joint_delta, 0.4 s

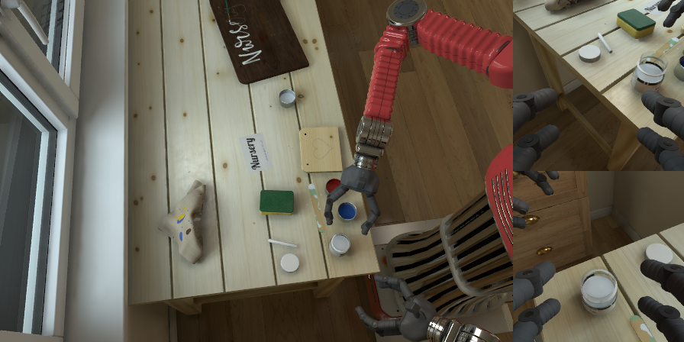R joints 68 58 -83 126 -114 31 -86, 466 -62 119, 33 74 -59, 91 -41 0, 72, tips 19 -44 146, 18 44 147, -18 44 147, -18 -44 147. L joints 2 30 -11 140 -140 67 -95, 444 126 110, 63 -56 -54, -67 -74 -1, 72, tips 19 44 147, 18 -43 146, -18 -44 147, -18 44 147. Torso joints 380. Camera 699 234 1167, -2 -41 -91, -99 12 -3

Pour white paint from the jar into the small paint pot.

R490489496487490494497501t500500500i500500500m500501500r500500500 L500500500499500500500499t500500500i500500500m500499500r500501500
